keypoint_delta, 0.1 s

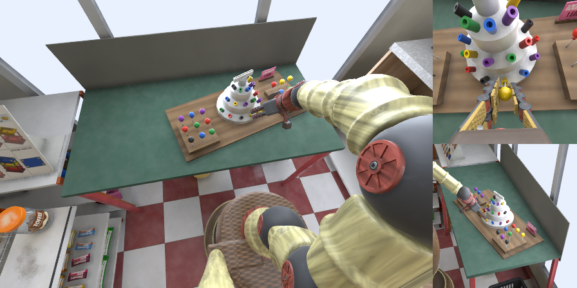R 186 621 490, -28 85 44, 90 8 43, 21. Camera 721, 0 88 47, 100 0 0

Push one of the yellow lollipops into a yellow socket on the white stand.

R500499499487498494513500506
